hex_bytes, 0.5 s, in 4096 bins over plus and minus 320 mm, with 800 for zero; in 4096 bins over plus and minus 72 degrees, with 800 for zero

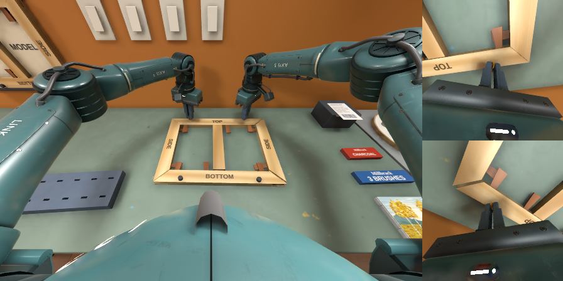R 147 375 495, 0 100 1, -69 1 -72, 5. L -93 374 496, 0 100 0, -93 0 38, 7. Base. Head 0 47. Camera 1219, 0 73 68, 100 0 0

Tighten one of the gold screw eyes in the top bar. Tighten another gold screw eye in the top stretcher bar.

800800800800800800BAE800800800800800800BB1800800800800800
